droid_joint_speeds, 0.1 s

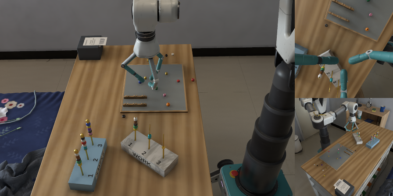R joints 71 33 -77 118 76 -99 -84, 493 -49 999, 0 1 -100, -97 24 1, 24, tips 0 -19 168, 16 9 167, -16 9 168. Torso joints 460. Base. Camera 552 836 1729, -5 -75 -66, -100 9 -4

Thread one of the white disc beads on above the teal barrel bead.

[-0.13, 0.56, 0.05, 0.22, -0.04, 0.13, -0.39, 0.86, 0.000, 0.000, 0.000, 0.000, 0.000, 0.000, 0.000, 0.000, 0.000, 0.000, 0.000, 0.000, 0.00]
